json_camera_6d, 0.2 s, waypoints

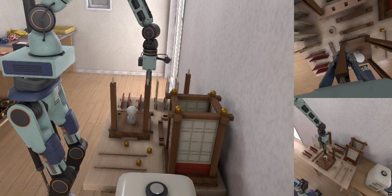R 5 -30 1119, -5 91 42, -5 42 -91, 21. Base. Camera 601, 4 -91 -41
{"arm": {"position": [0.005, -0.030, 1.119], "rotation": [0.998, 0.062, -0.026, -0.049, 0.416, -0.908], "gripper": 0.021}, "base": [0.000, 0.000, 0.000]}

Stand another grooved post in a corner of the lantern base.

{"arm": {"position": [0.005, -0.022, 1.123], "rotation": [0.997, 0.066, -0.025, -0.050, 0.408, -0.912], "gripper": 0.009}, "base": [0.000, 0.000, 0.000]}
